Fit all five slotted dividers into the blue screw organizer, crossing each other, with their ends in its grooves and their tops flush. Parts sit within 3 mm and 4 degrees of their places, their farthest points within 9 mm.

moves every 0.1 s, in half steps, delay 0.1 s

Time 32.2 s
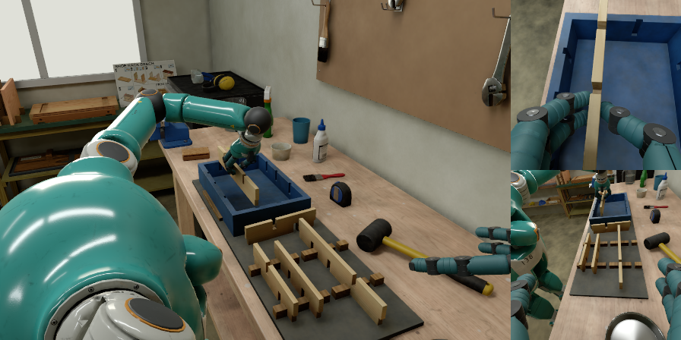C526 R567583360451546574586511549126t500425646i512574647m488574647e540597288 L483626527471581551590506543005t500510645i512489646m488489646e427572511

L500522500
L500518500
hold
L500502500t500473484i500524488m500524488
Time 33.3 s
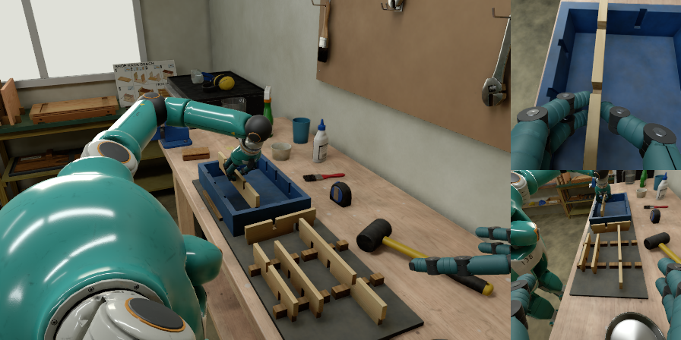C526 R567583360451546574586511549126t500425646i512574647m488574647e540597288 L483631527471581551590506543005t500511645i512489646m488489646e428575511

L500510500
L500508500
L500506500
hold
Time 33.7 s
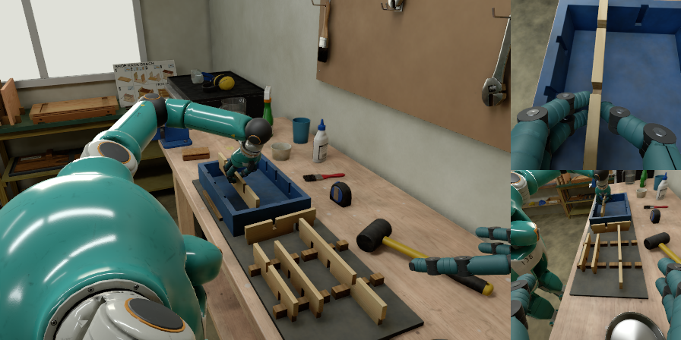C526 R567583360451546575586511549126t500425646i512574647m488574647e540597288 L483633527471581552590505543005t500510645i512489646m488489646e428575512

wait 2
Lt500485493i500513495m500513495
Lt500499500i500501500m500501500
Lt500502500i500499500m500499500
L500498500t500502500i500497500m500497500
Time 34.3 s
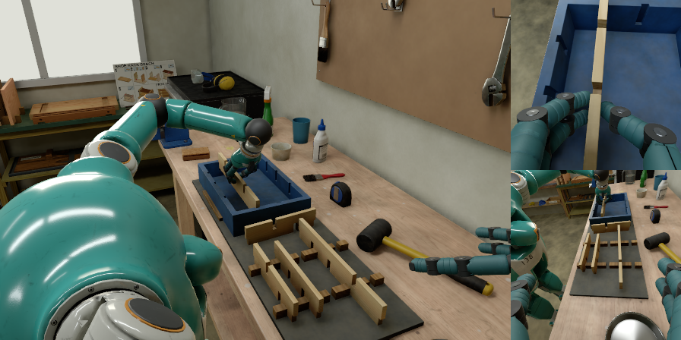C526 R567583360451546574586511549126t500425646i512574647m488574647e540597288 L483633527471580552590506543007t500512646i512488647m488488647e428576512

Lt500503499i500496499m500497499
L500494500t500508499i500492499m500492499
L500472500t500516500i500485500m500485500
L500452500500502500500t500523500i500478500m500478500
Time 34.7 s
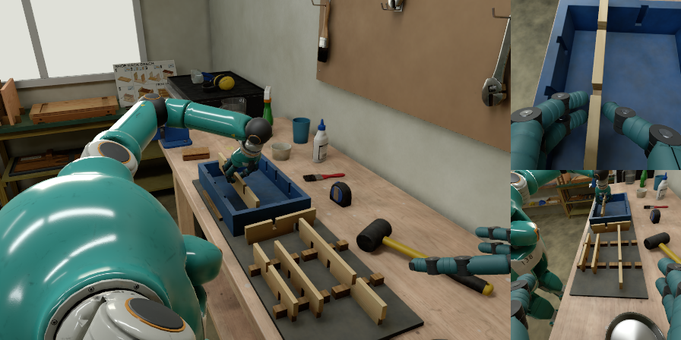C526 R567583361451546574586511549126t500425646i512574647m488574647e540597288 L483632527471581551590506543018t500518645i512482646m488482646e428575512

L498458501496514498500t500526500i500474500m500474500
L497474499491524497500t500524500i500476500m500476500
L496488501486530497500
L496496501483534497500
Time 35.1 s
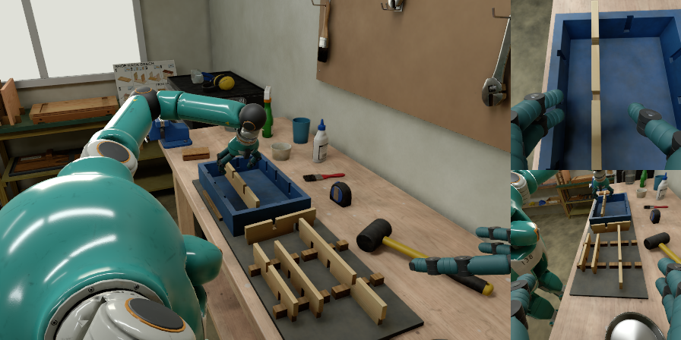C526 R567583360451546575586511549126t500425646i512574647m488574647e540597288 L483624527478583551595506531075t500546646i512455647m488455647e424571511

L496500501485536496500
L496500501485534496500
L496500501485534496500
L498500501485536496500
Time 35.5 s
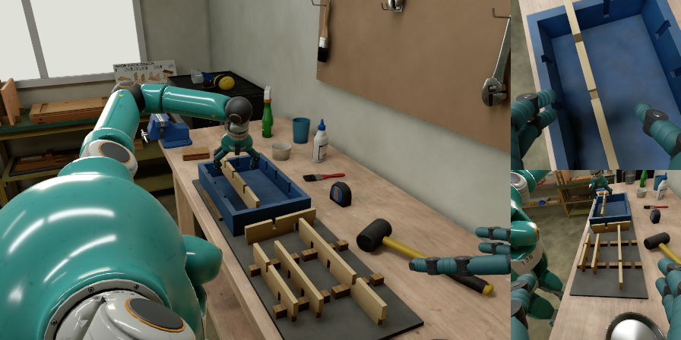C526 R567583360451545575586511549126t500425646i512574647m488574647e540597288 L482624527493589544600506504085t500551646i512450647m488450647e414566510

L497500502485536496500
L497500502483534497500
L497498502484534499500
L497500502485534503500
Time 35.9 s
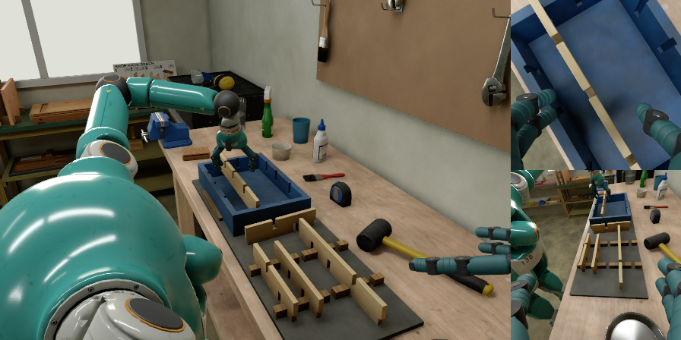C526 R567583360451545575586511549126t500425646i512574647m488574647e540597288 L482624527506594534597502477085t500551646i512450647m488450647e405561507

L498500501486534505500
L498500501486536505500
L497500502485536506500
L497500502486534507500
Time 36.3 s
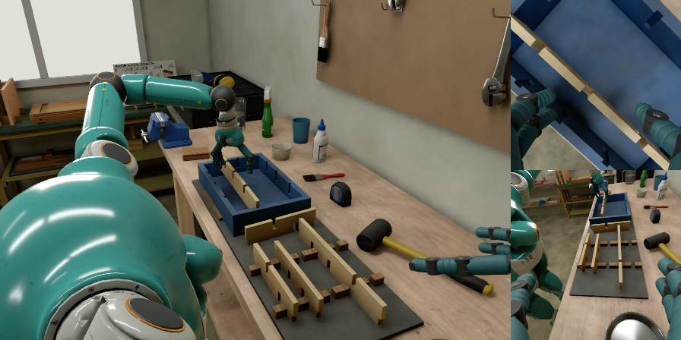C526 R567583360451546575586511549126t500425646i512574647m488574647e540597288 L481624527510597521588502452085t500551646i512450647m488450647e402559506

L498500501487534506500
L498500501486536505500
L499500503486536507500
L499500503486534507500
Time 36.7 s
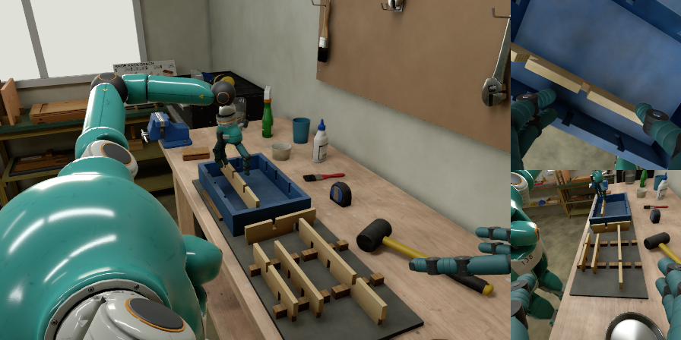C526 R567583360451546574586511549126t500425646i512574647m488574647e540597288 L481624527509599508572499431085t500551646i512450647m488450647e403560506

L501502502487532506500
L498502501490530507500
L498502501495524506500
L500500500496516505500
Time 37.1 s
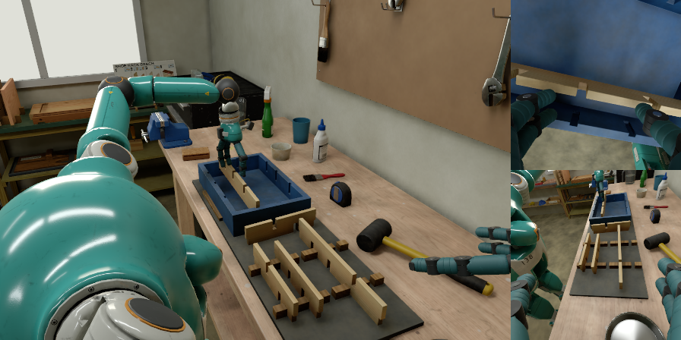C526 R567583361451546574586511549126t500425646i512574647m488574647e540597288 L480624527504600498554496416085t500551646i512450647m488450647e406563508

L500500500498508504500
hold
hold
L500502500
L501506502
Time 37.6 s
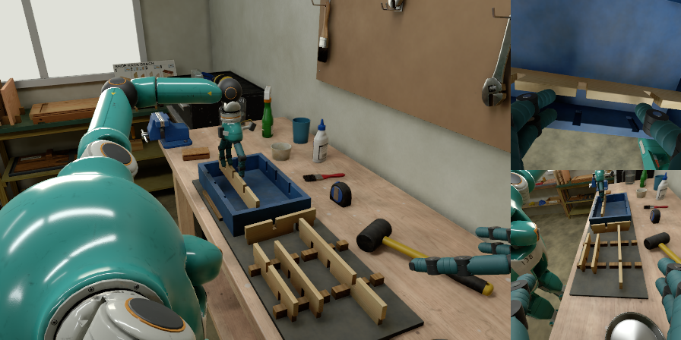C526 R567583360451546574586511549126t500425646i512574647m488574647e540597288 L480624527502600496549496413085t500551646i512450647m488450647e408564509

L503510501500502500500
L503512501
L500512500
L499512498
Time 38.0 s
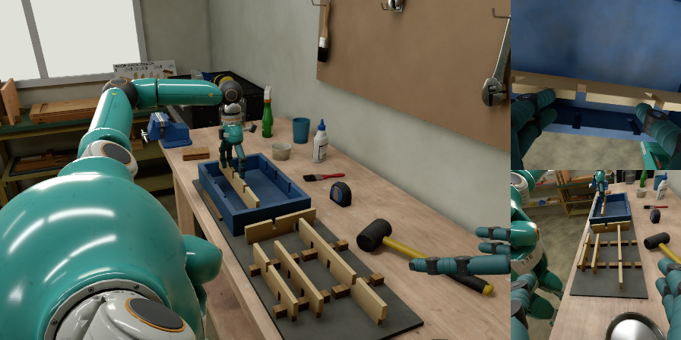C526 R567583360451546574586511549126t500425646i512574647m488574647e540597288 L481626528502600497549496413085t500551646i512449647m488450647e408564509

L500510500
L500512500i500501500
L500512500501500502500
L499510498507500503500
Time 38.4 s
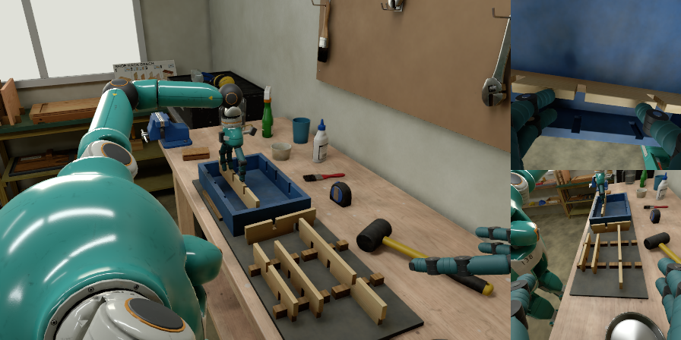C526 R567583360451546575586511549126t500425646i512574647m488574647e540597288 L481629527502600497549496413085t500551646i512449646m488450647e408565509

L501508497511500505500
L501508497513500505500
L502508496513500505500
L502508499503500501500
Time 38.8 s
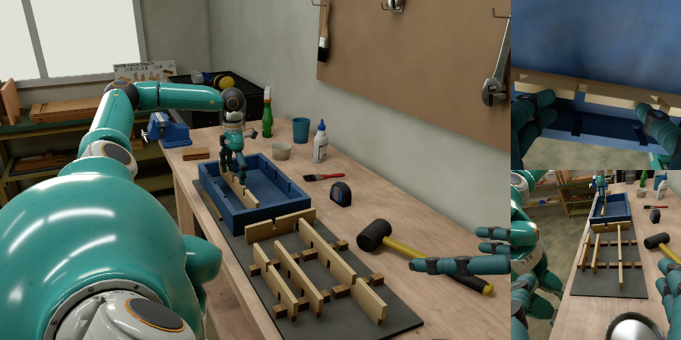C526 R567583360451546574586511549126t500425646i512574647m488574647e540597288 L481631527499600504549504413085t500552645i512449646m488450647e409565509

L499508503491500497500
L498508504487500495500
L498506504487500495500
L499506503
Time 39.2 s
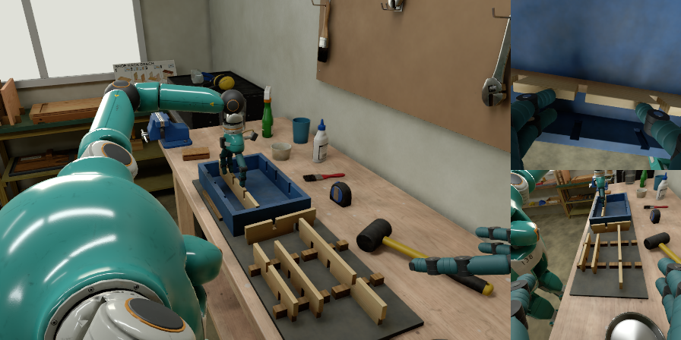C526 R567583360451546574586511549126t500425646i512574647m488574647e540597288 L481632527500600501549501413085t500552645i512449646m488450647e409566509

L500506500500500500500e502496499
L501508497503500501500e502494499
L501508497503500501500
L500508500504500502500i500500501
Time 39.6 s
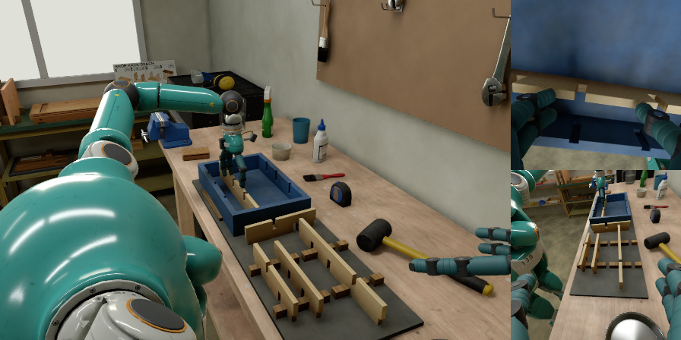C526 R567583360451545574586512549126t500425646i512574647m488574647e540597288 L481633527501600499549498413085t500552645i512449646m488450647e409565509

L500510500
L500512500501500502500
L500514500501500502500
hold
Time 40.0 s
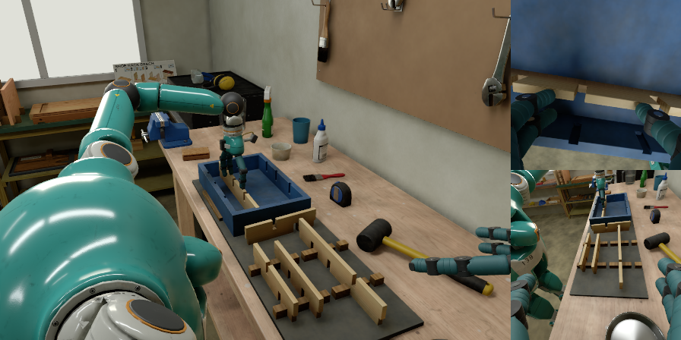C526 R567583360451545575586511549126t500425646i512574647m488574647e540597288 L481634527500600502549502413085t500552645i512449646m488450647e409565509

hold
L499492496500498500500t500496500i500504500m500504500
L501472484502494499500t500488500i500512500m500512500
L509462460504484495500
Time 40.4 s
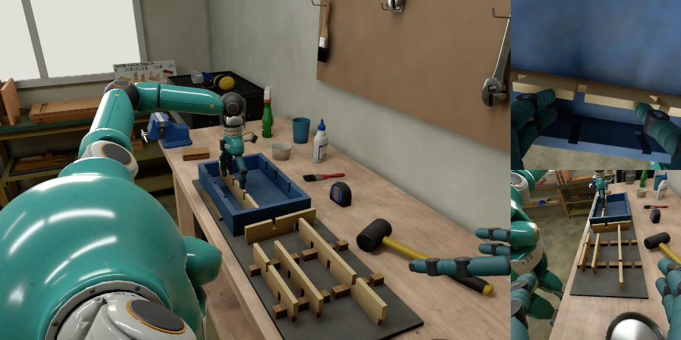C526 R567583360451545574586512549126t500425646i512574647m488574647e540597288 L481633527500600502549502413084t500551645i512450647m488450647e409565509

L515468434505472494500t500491500i500512500m500512500
L519478421507468493500t500495500i500512500m500512500
L519482419509466492500t500494500i500512500m500512500
L519488419509466492500t500489500i500512500m500512500
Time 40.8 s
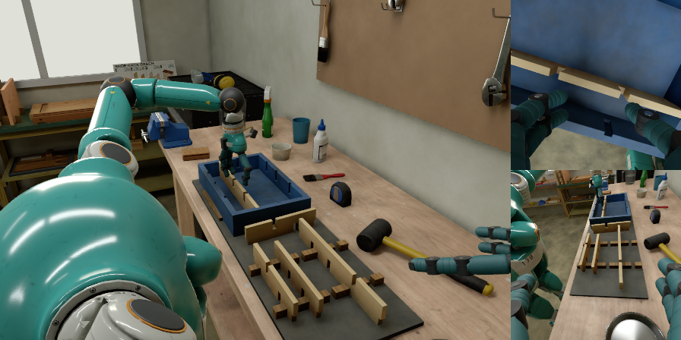C526 R567583360451546575586511549126t500425646i512574647m488574647e540597288 L484627514504600507564503423059t500540645i512464647m488464647e408563508

L521492418507466493500t500488500i500512500m500513500
L520498416508466494500t500488500i500507500m500506500
L519500419511464495500t500490500i500505500m500506500
L519500419511464495500t500495500i500504500e569516508
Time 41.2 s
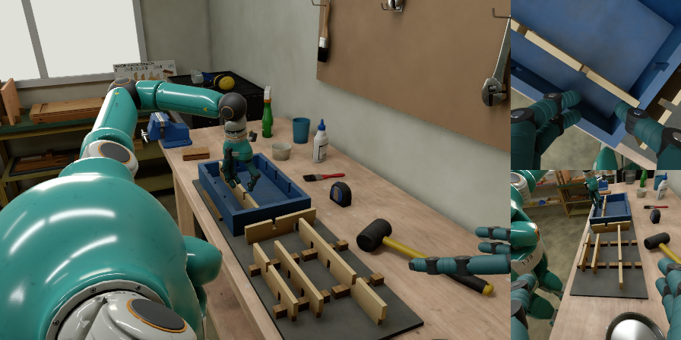C526 R567583360451546574586511549126t500425646i512574647m488574647e540597288 L489625496507599515581503442033t500527645i512477647m488478647e414564510

L521500418510466493500t500499500i500501500m500501500e584518502
L521500418511466495500t500490496i500509497m500509497
L521504418510464498500t500498500i500501500m500501500
L522500419510464498500t500494498i500505498m500506498e619516476
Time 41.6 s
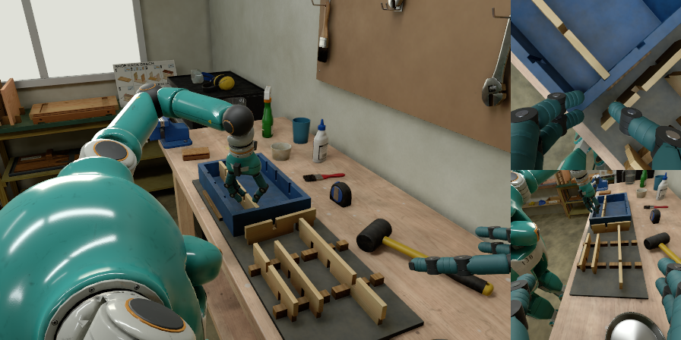C526 R567583360451546574586512549126t500425646i512574647m488574647e540597288 L493625478506597525594503465023t500521645i512481646m488481646e432569510

L522500419512466499500t500503502i500497501m500497501e620494463
L521500418513466501500e618476450
L521502418512464499500e612466437
L522502419512464499500e602460427
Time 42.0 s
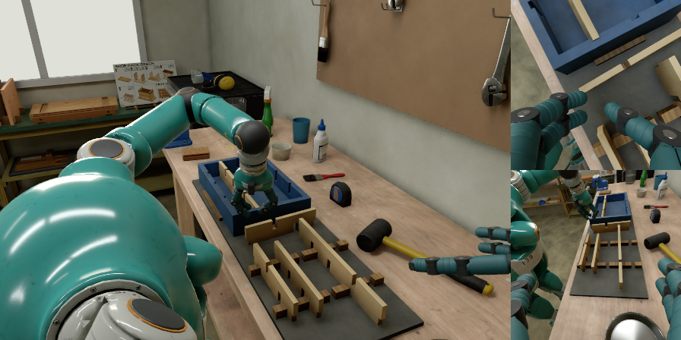C526 R567583361451546574586512549126t500425646i512574647m488574647e540597288 L498625460499594534599504491019t500519645i512482646m488483646e458569503

L522504419513466501500e594456418
L521510418513466501500e584452407
L521520418510466500500e575456402
L521530425510468500500e566474406
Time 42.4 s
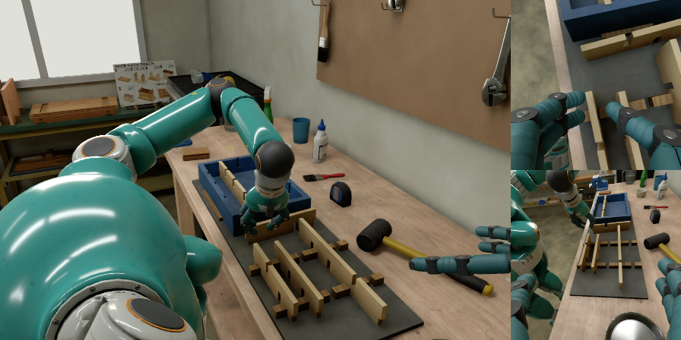C526 R567583361451546574586511549126t500425646i512574647m488574647e540597288 L503626442489590542598504517022t500520645i512481646m488481646e480559484

L519534433509470503500e554488414
L515526448507478503500e538498432
L509520464504486499500
L505512482502492499500
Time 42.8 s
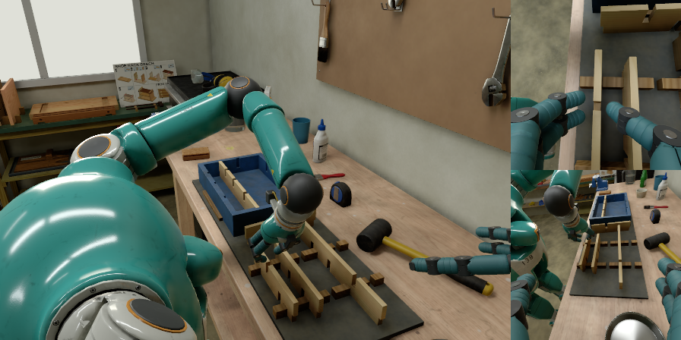C526 R567583360451546574586511549126t500425646i512574647m488574647e540597288 L506632429479587545593503537022t500520645i512481646m488481646e492556465

hold
hold
hold
L503512498
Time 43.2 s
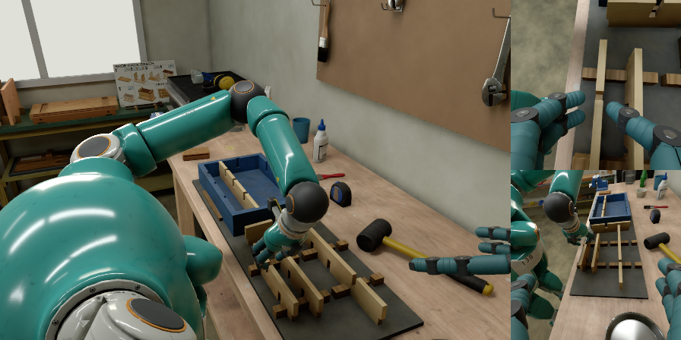C526 R567583361451546574586511549126t500425646i512574647m488574647e540597288 L507634425477586545591503542022t500520645i512481646m488481646e493557463

L507526495497500499500
L506536498
L503536501
L500530500
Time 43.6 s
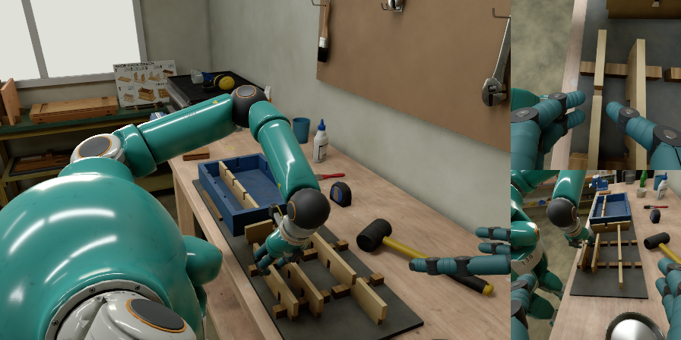C526 R567583360451546574586511549126t500425646i512574647m488574647e540597288 L508638425477587544591503542022t500520645i512481646m488481646e494560462

L500524500
L500514500
hold
hold
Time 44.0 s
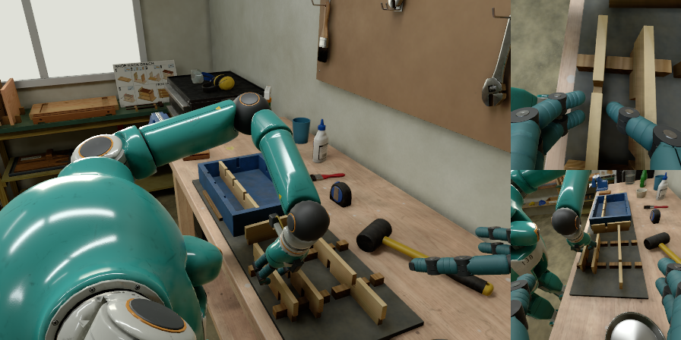C526 R567583360451546574586511549126t500425646i512574647m488574647e540597288 L508644425477587544591503542022t500520645i512481646m488481646e496563462

Lt500496500i500503500m500504500
Lt500495500i500504500m500505500
Lt500495500
Lt500495500i500504500m500505500
Lt500495500i500504500m500505500
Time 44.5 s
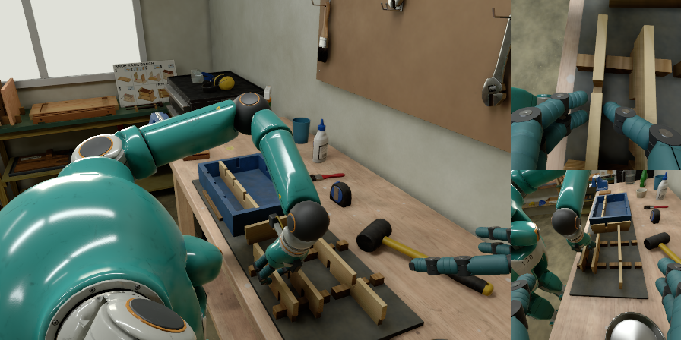C526 R567583360451546574586511549126t500425646i512574647m488574647e540597288 L508644425477587544591503542014t500516645i512484646m488485646e495563462

Lt500495500i500504500m500505500
Lt500500499i500504500m500500499
Lt500498499i500499500m500502499
Lt500487494i500507497m500510496
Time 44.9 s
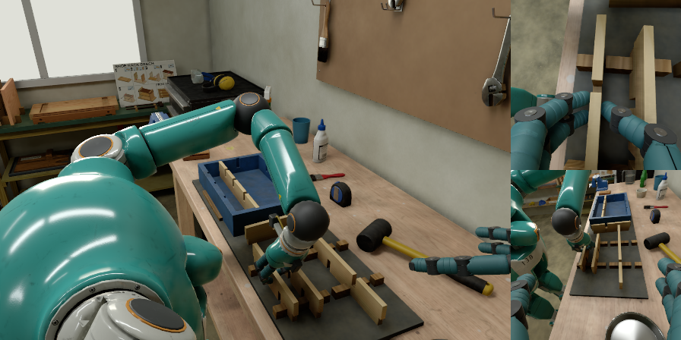C526 R567583360451546574586511549126t500425646i512574647m488574647e540597288 L508644425477587544591503542009t500513646i512487647m488487647e495563462

Lt500476488i500515493m500518492
L500498500t500470482i500522489m500524488
L500484500t500472483i500522489
L500468500t500473484
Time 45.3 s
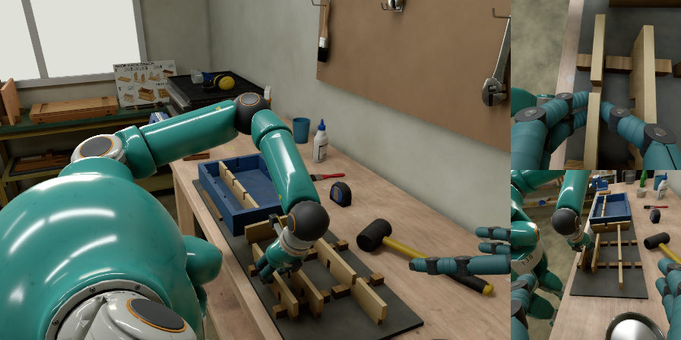C526 R567583360451546574586511549126t500425646i512574647m488574647e540597288 L508644425477587544591503542005t500510645i512487646m488488646e495563462

L500460500i500522489
L500462500
L500476500
hold
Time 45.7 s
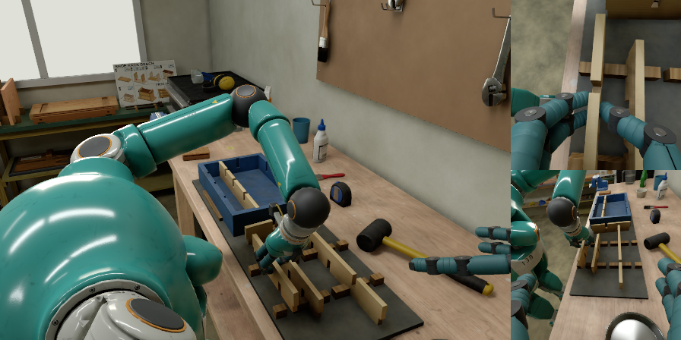C526 R567583360451546575586511549126t500425646i512574647m488574647e540597288 L508636425477587544591503542005t500510645i512488646m488488646e494559463

hold
hold
L500474500498500504500
L501446504496502505500
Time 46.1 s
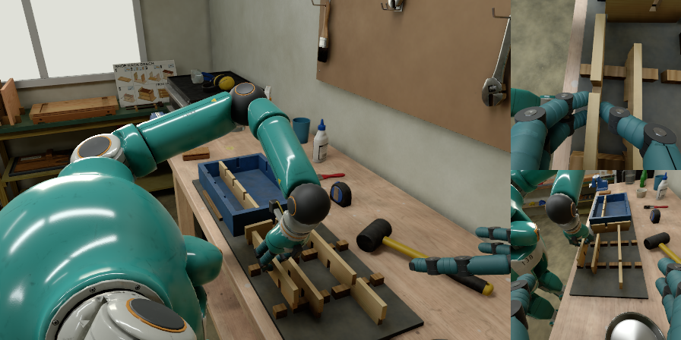C526 R567583360451546574586511549126t500425646i512574647m488574647e540597288 L508634425477587544591504541005t500510645i512488646m488488646e494558463

L499436523498510504500e474454518
L492440545499518503500e461438527
L486454568500528500500e449446545
L485472583500536500500e442470564
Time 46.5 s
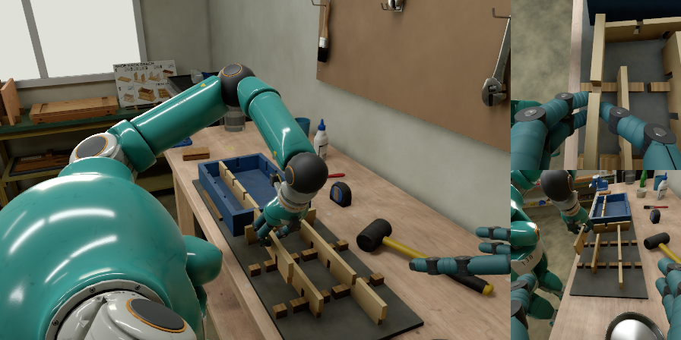C526 R567583360451545575586511549126t500425646i512574647m488574647e540597288 L507621432479587545595506532005t500510645i512488646m488488646e488549467

L485482591502538499500e436484573
L485488593502538499500e431492572
L483494592502538499500
L483496592500538500500
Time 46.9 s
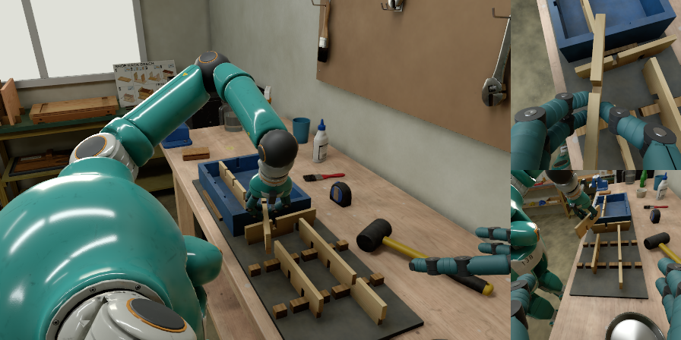C526 R567583361451545575586511549126t500425646i512574647m488574647e540597288 L504618452494587549600505504005t500510645i512488646m488488646e474544482

L483500592499538503500
L485500591499538503500
L485500591501538502500
L485500591501538502500
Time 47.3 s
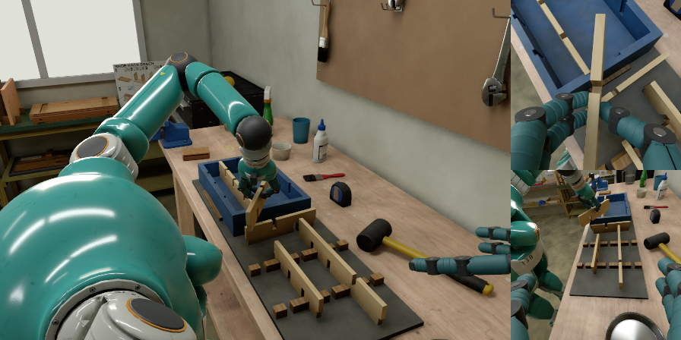C526 R567583361451545575586511549126t500425646i512574647m488574647e540597288 L501617472507587549597506475005t500510645i512488646m488488646e454547498

L485500591501538502500
L486498592500540500500
L486498592500540500500
L485500593501538502500
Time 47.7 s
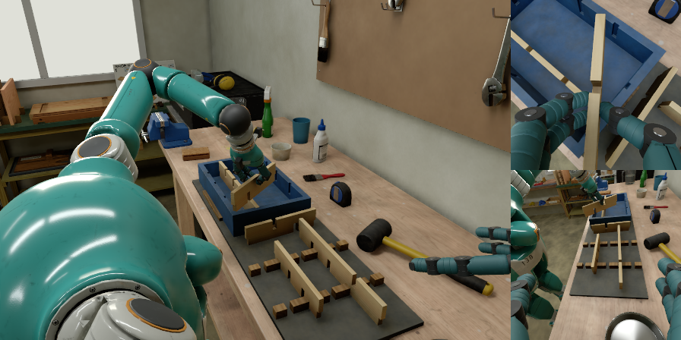C526 R567583361451545575586511549126t500425646i512574647m488574647e540597288 L497617493520587545585507448005t500510645i512488646m488488646e428552506

L486500592501538502500
L486500592500540500500
L486504592502540499500
L485512591503538501500
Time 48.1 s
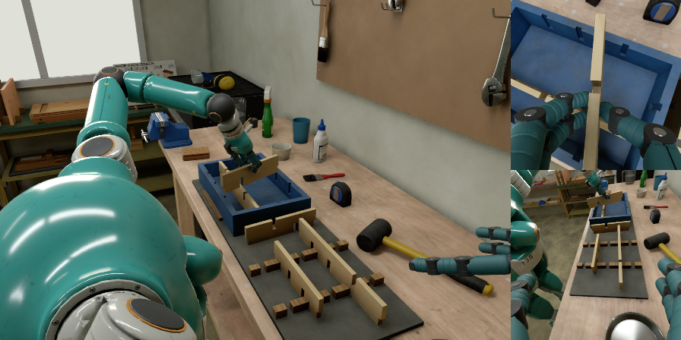C526 R567583360451545575586511549126t500425646i512574647m488574647e540597288 L494618513532587538567508426005t500510645i512488646m488488646e406556506

L487520587501536502500
L489522578501534502500
L492518562502526499500
L494514543502518499500
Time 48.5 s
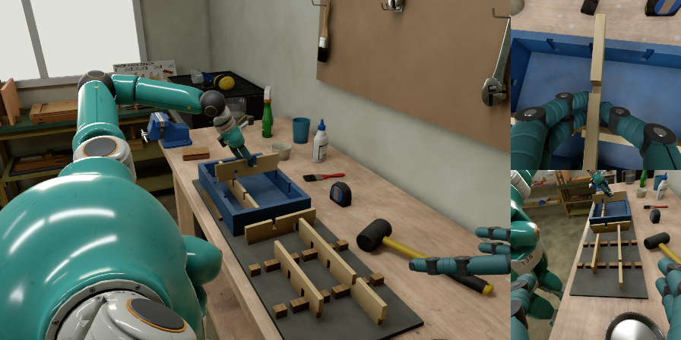C526 R567583361451546575586511549126t500425646i512574647m488574647e540597288 L491622532540587530546509412005t500510645i512488646m488488646e396558504

L496508522
hold
Lt500474485i500523489m500524488
hold
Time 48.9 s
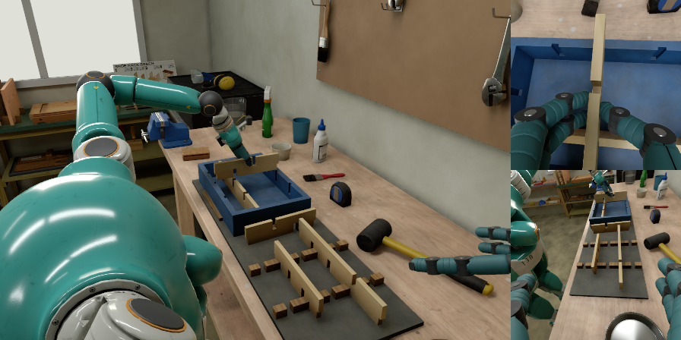C526 R567583361451546574586511549126t500425646i512574647m488574647e540597288 L490624536541587528541509409005t500510645i512488646m488488646e395558504

hold
L502498499500502500500
L500504500
L497514499502500499500
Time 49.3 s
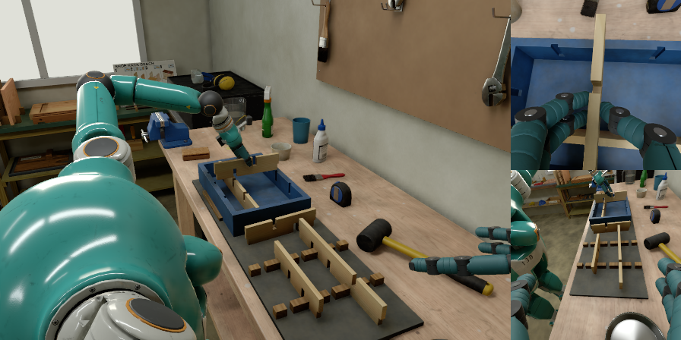C526 R567583361451546574586511549126t500425646i512574647m488574647e540597288 L491623536542587527540510409005t500510645i512488646m488488646e395558504

L497522499
L497524499
L500524500
L500520500
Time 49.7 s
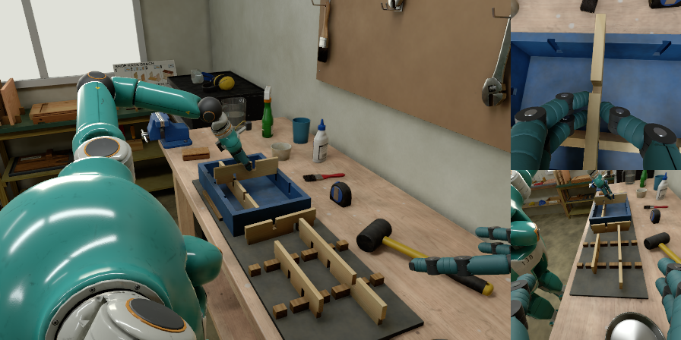C526 R567583360451546574586511549126t500425646i512574647m488574647e540597288 L490628536542586528540510409005t500510645i512488646m488488646e395558504

L500512500
hold
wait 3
L500500500
L498504501
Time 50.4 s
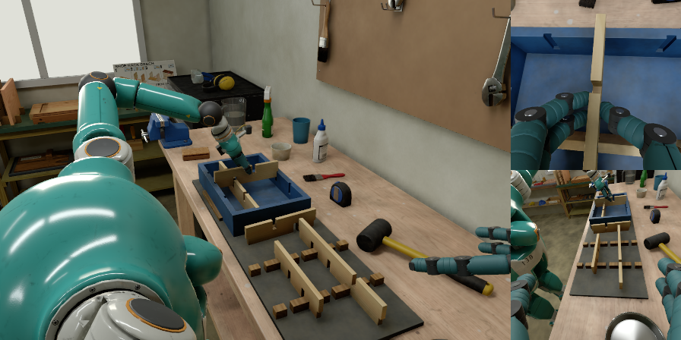C526 R567583361451546574586511549126t500425646i512574647m488574647e540597288 L490631536542586528540510409005t500510645i512488646m488488646e396559504

L498508501
L500510500
L502510499
L500510500
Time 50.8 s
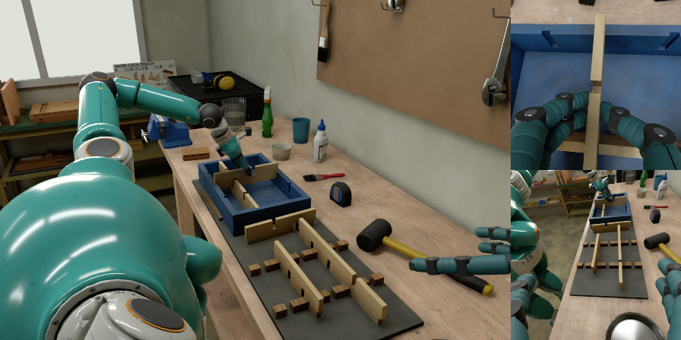C526 R567583361451546574586511549126t500425646i512574647m488574647e540597288 L490632536542586528540510409005t500510645i512488646m488488646e396559504

L500510500
L500510500
L501512502
L501516502
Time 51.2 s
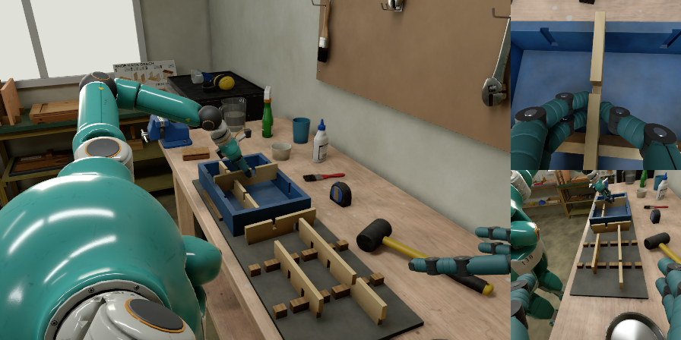C526 R567583360451546575586511549126t500425646i512574647m488574647e540597288 L490634536542586529540510409005t500510645i512488646m488488646e397559504

L503516501
L503516501
L500514500
L500512500
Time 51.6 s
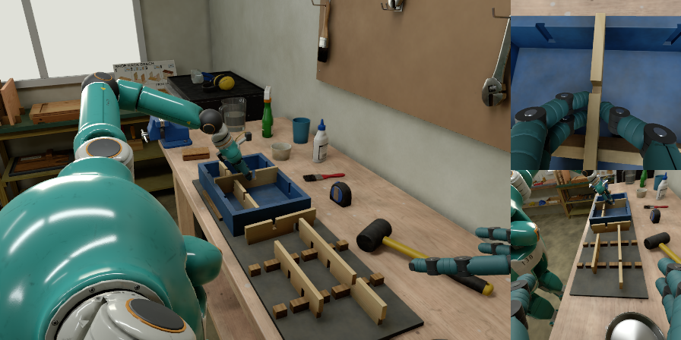C526 R567583360451546574586512549126t500425646i512574647m488574647e540597288 L490636536542586528540510409005t500510645i512488646m488488646e398559505

L500514500
L500514500
L500514500
L500514500
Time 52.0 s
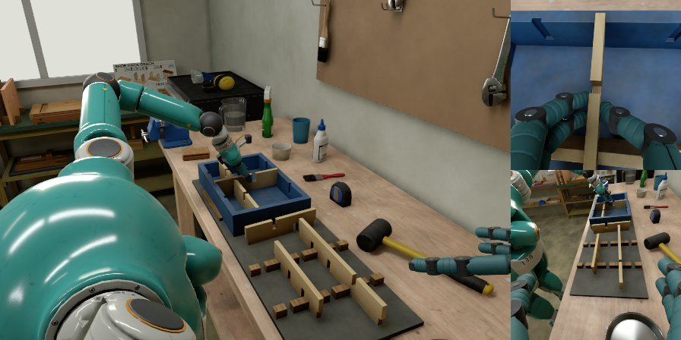C526 R567583360451546574586511549126t500425646i512574647m488574647e540597288 L490638536542586528540510409005t500510645i512488646m488488646e398559505

L500514500t500475486i500523488
L500514500
L500514500
L500514500498498501500
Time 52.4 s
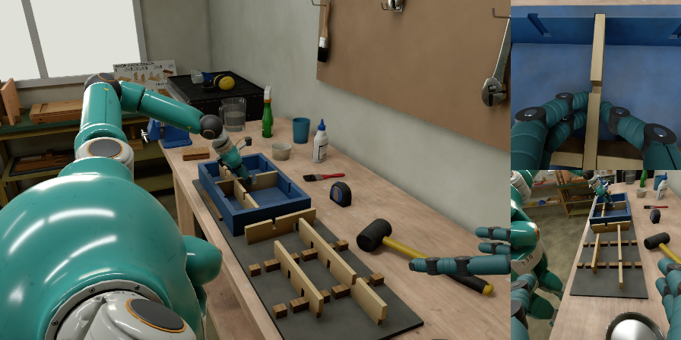C526 R567583360451546575586511549126t500425646i512574647m488574647e540597288 L490640536542586529540510409005t500510645i512488646m488489646e399560505

hold
hold
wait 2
L500508500t500487494i500512495m500513495
L500502500t500501500i500501500m500501500
